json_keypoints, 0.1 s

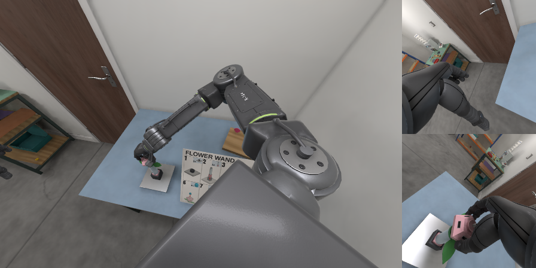R 473 -81 208, -2 -1 -100, 86 51 -2, 48, tips 13 9 104, 20 70 105, 5 69 105, -8 34 48, -18 33 44. L 574 197 425, 0 0 -100, -100 0 0, 81, tips 13 10 103, 18 -89 104, 3 -90 105, -11 -90 102, -24 -88 86. Base. Head -44 51. Camera 108 -54 742, 44 -44 -78, -70 -72 0
{"right": {"points": [474.7, -79.4, 328.1, 443.3, -98.1, 208.8, 502.2, -63.4, 207.4], "thumb": [12.7, 8.6, 104.4], "index": [20.4, 70.1, 104.9], "middle": [4.7, 69.2, 104.9], "ring": [-8.2, 34.5, 48.1], "little": [-17.9, 33.4, 43.8]}, "left": {"points": [574.6, 196.3, 545.4, 524.0, 196.5, 425.5, 624.6, 196.6, 425.2], "thumb": [12.7, 10.4, 103.3], "index": [17.7, -89.1, 104.2], "middle": [3.4, -89.6, 105.2], "ring": [-10.5, -90.1, 102.1], "little": [-23.7, -87.9, 85.7]}, "base": [0.0, 0.0, 0.000], "head": [-0.774, 0.897]}

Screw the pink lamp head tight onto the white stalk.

{"right": {"points": [474.4, -80.2, 328.5, 447.8, -82.4, 208.4, 501.7, -80.0, 208.6], "thumb": [14.7, 24.6, 102.4], "index": [18.4, 61.1, 104.9], "middle": [5.0, 60.7, 103.4], "ring": [-8.2, 34.8, 47.5], "little": [-17.7, 33.7, 43.7]}, "left": {"points": [575.0, 197.5, 545.0, 524.5, 197.6, 425.1, 625.1, 197.7, 424.9]}}
